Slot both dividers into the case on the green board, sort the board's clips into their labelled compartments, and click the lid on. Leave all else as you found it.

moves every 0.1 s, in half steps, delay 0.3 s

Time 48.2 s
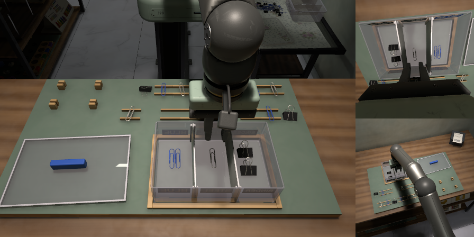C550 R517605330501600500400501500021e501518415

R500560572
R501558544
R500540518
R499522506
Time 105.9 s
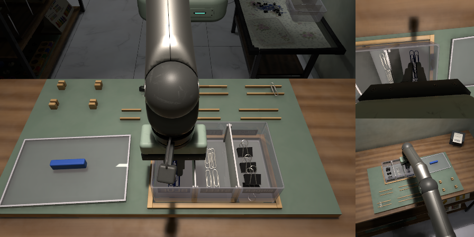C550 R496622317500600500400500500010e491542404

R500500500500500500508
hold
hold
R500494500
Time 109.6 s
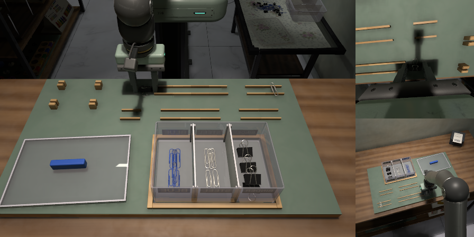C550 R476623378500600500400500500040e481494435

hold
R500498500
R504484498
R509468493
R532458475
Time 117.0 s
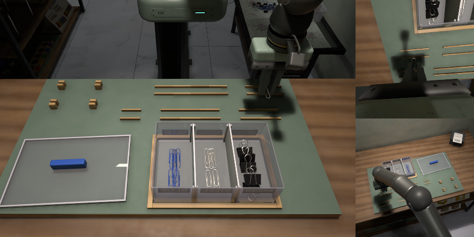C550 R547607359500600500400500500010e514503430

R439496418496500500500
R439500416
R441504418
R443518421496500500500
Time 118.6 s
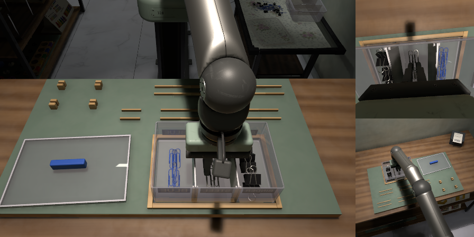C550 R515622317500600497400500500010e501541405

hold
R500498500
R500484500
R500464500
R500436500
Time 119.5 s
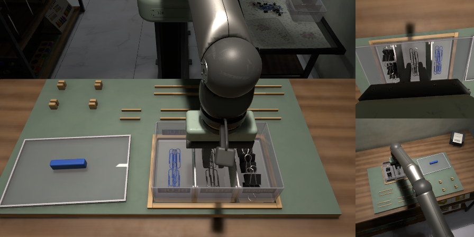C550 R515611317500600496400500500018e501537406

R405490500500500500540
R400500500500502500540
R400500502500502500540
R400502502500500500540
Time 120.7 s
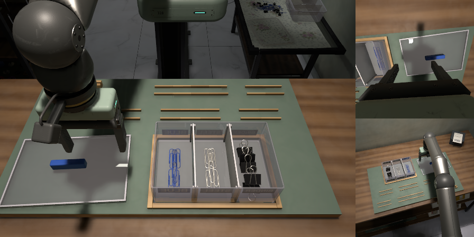C550 R457603319500600498400500499088e473531409

R474532499500498502500
R492520501
hold
hold
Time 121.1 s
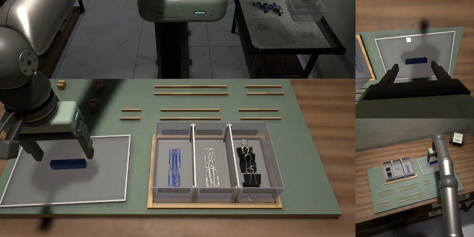C550 R442611319500600500400500495088e464543407

hold
R500512498
R500526498500500498500
R500534500
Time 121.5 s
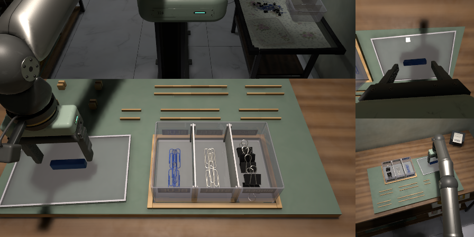C550 R441613319500600500400500495088e464544407

R498530500
R500520500
R500512500
hold
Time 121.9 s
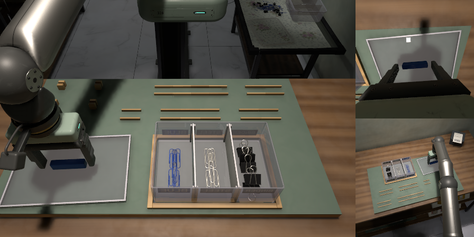C550 R441618319500600500400500495088e463546406

hold
R500500500500500500460
R500500500500500500460
R500500500500500500460
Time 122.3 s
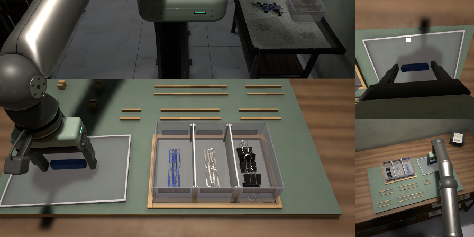C550 R441621319500600500400500495088e463547406

R500500500500500500490
R500498500500500500490
R500488500500500500490
R500472500
R500444500
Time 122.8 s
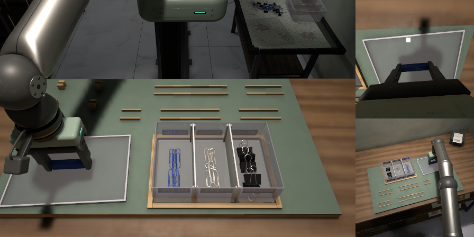C550 R441621319500600500400500495069e463547406

R504422500
R524414501
R548422501502502500500
R575450502
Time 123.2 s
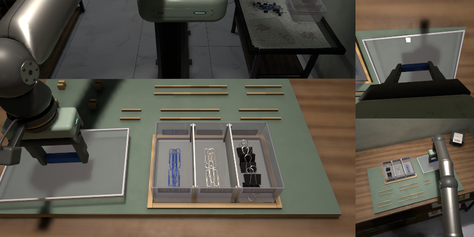C550 R441612319500600500400500495069e463545407

R593480502500502500500
R601492501
R601496501500502500500
R601500501
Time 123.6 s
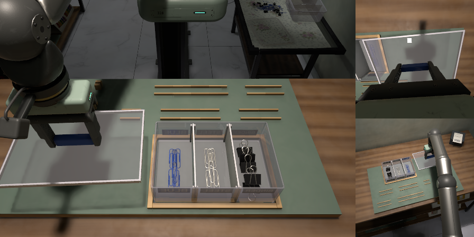C550 R454598319500600500400500496069e469536408

R601500501500502500500
R601498501
R601500501500502498500
R601500501
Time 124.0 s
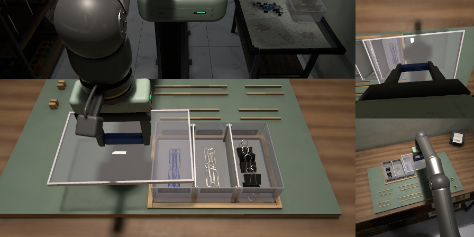C550 R476598319500600500400500497069e480529409

R601500501500502500500
R595500502
R583504501500502500500
R554512500
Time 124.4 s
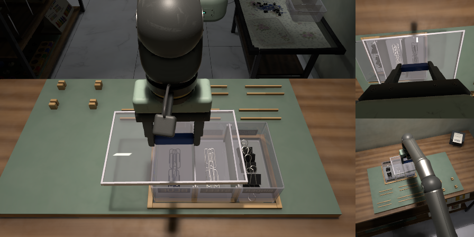C550 R499598319500600500400500499069e491528409

R528518501
R510512501
hold
hold
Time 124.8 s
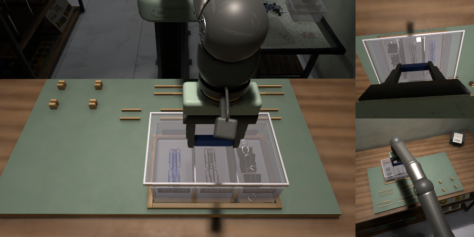C550 R514600319500600500400500500069e500532408

hold
R500502500
R500506500
R500512500
R500514500
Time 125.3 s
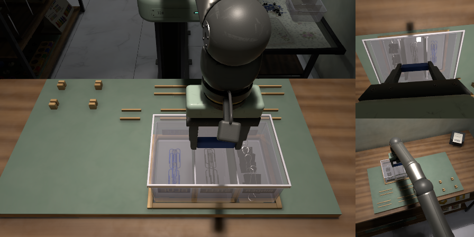C550 R515601319500600500400500500069e500532408

R500512500
R500512500
R498516500
R498520500
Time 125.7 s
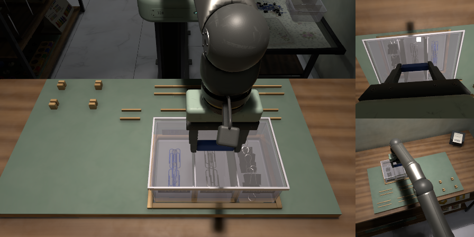C550 R515603319500600500400500500069e500533408

R500524500
R500532500
R500536500
R500538500
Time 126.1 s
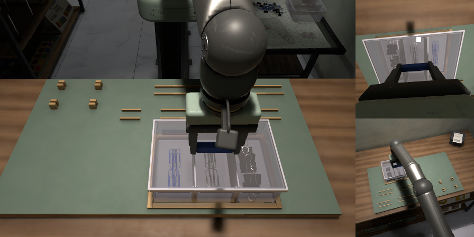C550 R515605319500600500400500500069e500534407

hold
R500536500
R498528500
R498518500
R500508500
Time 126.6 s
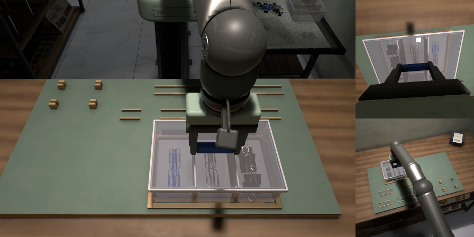C550 R515605319500600499400500500069e500534407

R500500500
R500494500
R498488500
hold
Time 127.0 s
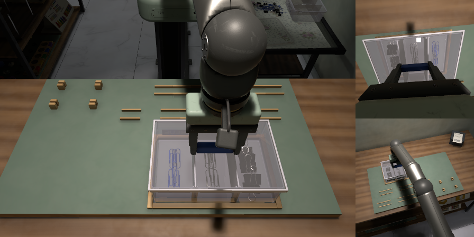C550 R515605319500600499400500500069e500533408

R500492500
hold
hold
hold
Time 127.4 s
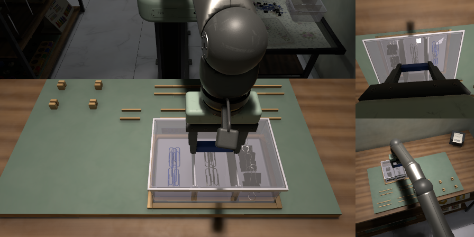C550 R515604319500600500400500500069e500533408

R500504500
R500508500
R500506500
R500502502498502500517
hold
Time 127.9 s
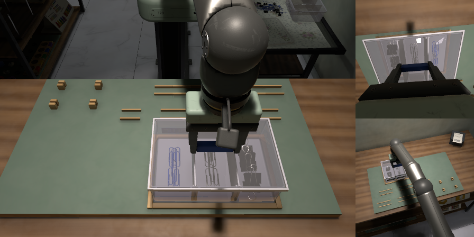C550 R515604319500600500400500500069e500533408

hold
hold
R500498500
R500488500
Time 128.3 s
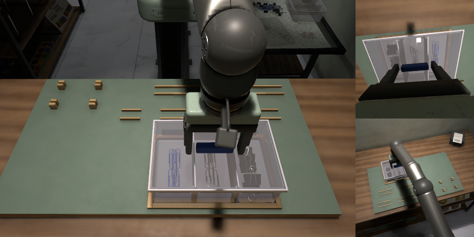C550 R515605319500600499400500501086e500532408

R500472500
R498448504
R499430512
R499424530
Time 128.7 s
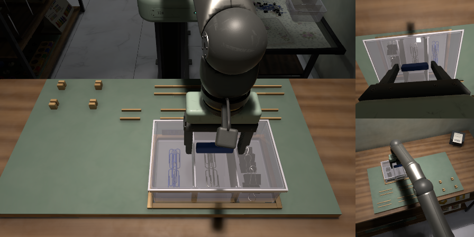C550 R515604319500600499400500501086e500532408

R499428548
R499436562
R499450564
R501466548
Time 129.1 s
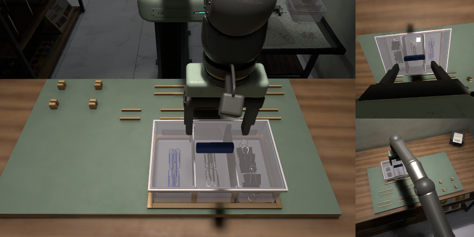C550 R515590322500600499400500501086e500523412

R501480528
R499490512
hold
R500500500
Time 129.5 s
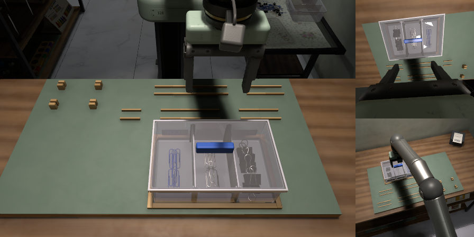C550 R515579335500600498400500501086e499506424

hold
hold
hold
hold
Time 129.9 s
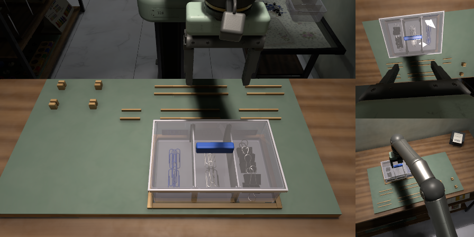C550 R515578337500600499400500501086e499504425

hold
hold
hold
hold
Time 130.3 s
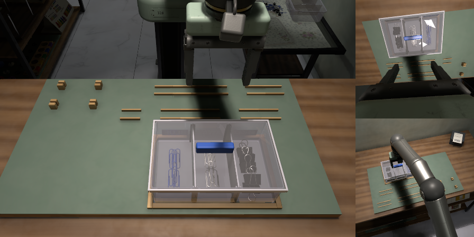C550 R515578337500600499400500501086e499504425

hold
hold
hold
hold
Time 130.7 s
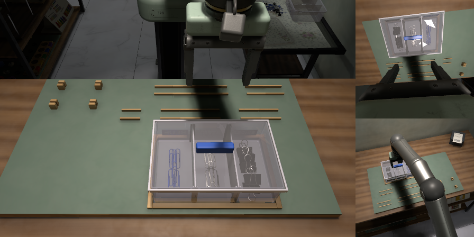C550 R515578337500600499400500501086e499504425

done
